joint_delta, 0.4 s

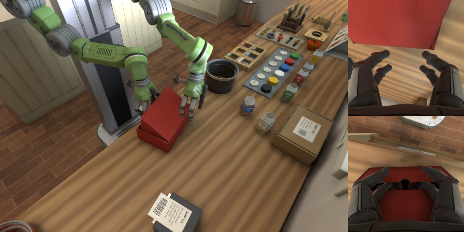R joints -23 -42 71 66 32 -104 -49, 397 -69 72, 14 4 -99, -26 97 0, 68, tips 18 -42 146, 18 42 147, -18 42 147, -18 -42 147. L joints -17 -2 67 27 38 -103 -27, 555 25 114, 9 -15 -98, -25 95 -17, 69, tips 18 42 147, 18 -43 146, -18 -42 147, -18 42 146. Torso joints 773. Base. Camera 876 -412 727, -44 46 -77, 72 70 0

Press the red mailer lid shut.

R497487492519485525491501t500501500i500500500m500500500r500500500 L435411601505515416609499t500500499i500501500m500500500r500500500 B500500500
